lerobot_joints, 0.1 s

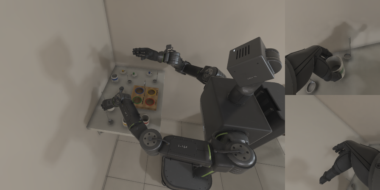R joints 35 54 -9 142 18 -72 141, 507 -241 381, 80 60 9, 60 -80 -3, 81, tips 13 -10 103, 18 89 104, 3 90 105, -11 90 102, -24 88 86. L joints 79 1 -86 57 41 -57 92, 682 -97 68, 15 -39 -91, -96 -28 -4, 48, tips 13 -10 105, 18 -70 105, 3 -70 105, -10 -65 102, -23 -66 91. Torso joints 698. Camera 387 398 804, 9 -64 -77, -99 -15 1
{"right_j1.pos": 34.7, "right_j2.pos": 53.5, "right_j3.pos": -8.6, "right_j4.pos": 142.3, "right_j5.pos": 17.6, "right_j6.pos": -72.5, "right_j7.pos": 140.9, "right_grip.pos": 100, "right_thumb_x.pos": 12.5, "right_thumb_y.pos": -10.3, "right_thumb_z.pos": 103.3, "right_index_x.pos": 17.8, "right_index_y.pos": 89.0, "right_index_z.pos": 104.3, "right_middle_x.pos": 3.3, "right_middle_y.pos": 89.6, "right_middle_z.pos": 105.3, "right_ring_x.pos": -10.6, "right_ring_y.pos": 89.9, "right_ring_z.pos": 102.2, "right_little_x.pos": -23.6, "right_little_y.pos": 87.9, "right_little_z.pos": 85.8, "left_j1.pos": 78.7, "left_j2.pos": 0.5, "left_j3.pos": -85.6, "left_j4.pos": 57.1, "left_j5.pos": 41.5, "left_j6.pos": -57.3, "left_j7.pos": 92.3, "left_grip.pos": 59, "left_thumb_x.pos": 13.0, "left_thumb_y.pos": -9.8, "left_thumb_z.pos": 104.5, "left_index_x.pos": 18.1, "left_index_y.pos": -69.9, "left_index_z.pos": 105.2, "left_middle_x.pos": 3.1, "left_middle_y.pos": -70.0, "left_middle_z.pos": 105.5, "left_ring_x.pos": -10.5, "left_ring_y.pos": -64.6, "left_ring_z.pos": 102.3, "left_little_x.pos": -23.4, "left_little_y.pos": -65.9, "left_little_z.pos": 91.5, "t1.pos": 698.2}

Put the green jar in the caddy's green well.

{"right_j1.pos": 34.6, "right_j2.pos": 53.5, "right_j3.pos": -8.5, "right_j4.pos": 142.3, "right_j5.pos": 17.5, "right_j6.pos": -72.4, "right_j7.pos": 141.0, "right_grip.pos": 100, "right_thumb_x.pos": 12.5, "right_thumb_y.pos": -10.3, "right_thumb_z.pos": 103.3, "right_index_x.pos": 17.8, "right_index_y.pos": 89.0, "right_index_z.pos": 104.3, "right_middle_x.pos": 3.3, "right_middle_y.pos": 89.6, "right_middle_z.pos": 105.3, "right_ring_x.pos": -10.6, "right_ring_y.pos": 89.9, "right_ring_z.pos": 102.2, "right_little_x.pos": -23.6, "right_little_y.pos": 87.8, "right_little_z.pos": 85.8, "left_j1.pos": 79.1, "left_j2.pos": 3.1, "left_j3.pos": -86.0, "left_j4.pos": 71.7, "left_j5.pos": 39.8, "left_j6.pos": -63.4, "left_j7.pos": 97.5, "left_grip.pos": 41, "left_thumb_x.pos": 13.3, "left_thumb_y.pos": -25.3, "left_thumb_z.pos": 102.5, "left_index_x.pos": 17.7, "left_index_y.pos": -61.5, "left_index_z.pos": 104.5, "left_middle_x.pos": 3.3, "left_middle_y.pos": -63.3, "left_middle_z.pos": 104.6, "left_ring_x.pos": -10.4, "left_ring_y.pos": -64.8, "left_ring_z.pos": 102.2, "left_little_x.pos": -23.5, "left_little_y.pos": -65.9, "left_little_z.pos": 91.5, "t1.pos": 698.7}
